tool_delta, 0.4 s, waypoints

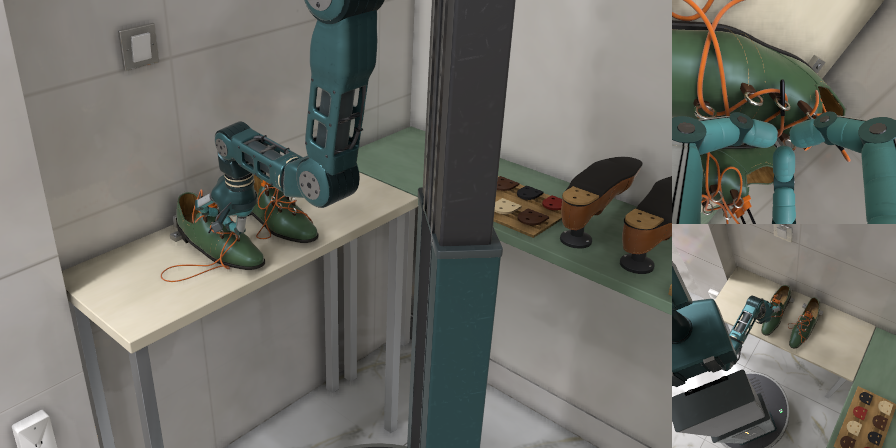R -266 837 1528, -43 72 55, -53 -69 49, 13, tips 0 -15 136, 13 7 136, -12 7 136. Base. Camera 934, -1 49 87, 100 1 0

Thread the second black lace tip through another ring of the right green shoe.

R500500490500500500501t500500500i500501500m499500500 B500500500
